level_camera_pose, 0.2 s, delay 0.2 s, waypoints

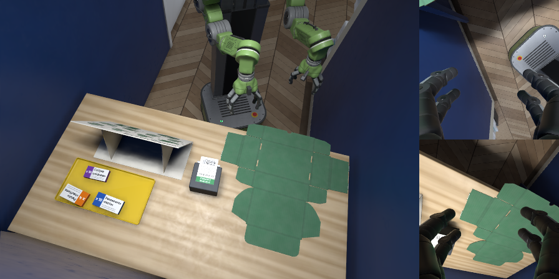R 159 912 597, 6 97 -24, 97 0 23, 95, tips 18 -57 147, 18 54 147, -18 54 147, -18 -54 147. L 459 958 751, 10 99 -1, -80 9 59, 95, tips 18 57 147, 18 -54 147, -18 -54 147, -18 54 147. Base. Camera 1101, 2 90 43, 100 -2 0
R540728399506597476597500523095t500500500i500500500m500500500r500500500 L615740438510599499420509559095t500500500i500500500m500500500r500500500 B500500500

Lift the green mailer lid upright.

R540728399506597476598500522067t500512500i500482489m500482489r500518489 L615736431514599492470512595067t500488500i500518489m500518489r500482489
